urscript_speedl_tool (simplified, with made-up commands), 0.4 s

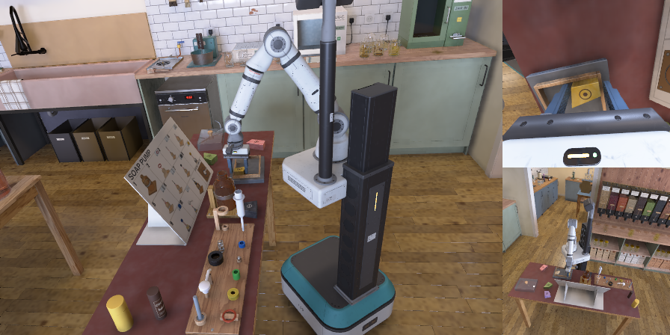R -129 796 1315, 0 100 -1, -99 0 17, 59. Base. Camera 850, -5 51 86, 100 9 0

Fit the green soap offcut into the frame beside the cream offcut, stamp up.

speedl(in_tool([-0.005, 0.000, -0.052, 0.00, 0.00, 0.04]), a=5)
rq_move(123)
set_base([0.000, 0.000, 0.000])
